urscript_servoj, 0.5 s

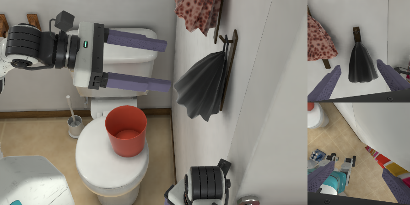R joints -8 139 50 99 147 -107 45, 304 -241 854, 0 0 -100, 0 -100 0, 128. L joints 150 22 -75 71 -72 67 -151, 415 -35 1179, 70 -67 -26, -69 -72 0, 96. Torso joints 405. Camera 10 -395 1755, 45 42 -79, 69 -73 0
servoj([-0.1324, 2.4287, 0.8676, 1.7288, 2.5680, -1.8599, 0.7799]) # right
rq_move(0) # right
servoj([2.6232, 0.3881, -1.3130, 1.2355, -1.2619, 1.1763, -2.6423]) # left
rq_move(64) # left
set_torso([0.405])

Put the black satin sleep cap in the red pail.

servoj([-0.1321, 2.4297, 0.8681, 1.7288, 2.5688, -1.8598, 0.7806]) # right
servoj([2.5712, 0.2240, -1.3366, 1.0588, -1.3025, 1.1150, -2.6963]) # left
rq_move(72) # left
